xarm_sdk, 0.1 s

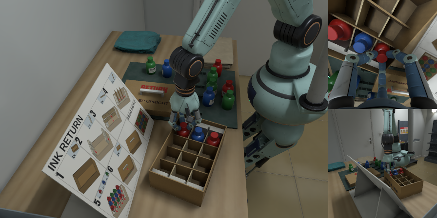R 347 340 89, -1 1 -100, 97 -24 -1, 22, tips 0 -20 146, 17 9 146, -15 8 146. Base. Camera 304 931 732, 13 -71 -69, -98 -17 -1
arm.set_servo_cartesian([347.2, 340.4, 89.0, -179.5, -0.3, 76.2])
arm.set_gripper_position(130)
arm.move_thumb(0.0, -20.5, 146.0)
arm.move_index(16.6, 8.9, 145.9)
arm.move_middle(-15.2, 8.2, 146.1)
base.move(0.0, 0.0, 0.0)

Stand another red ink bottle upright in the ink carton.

arm.set_servo_cartesian([346.3, 340.8, 87.0, -179.6, -0.4, 76.2])
arm.set_gripper_position(158)
arm.move_thumb(0.0, -23.5, 146.0)
arm.move_index(19.6, 10.9, 145.9)
arm.move_middle(-18.2, 10.2, 146.1)
base.move(-0.1, 0.0, 0.0)
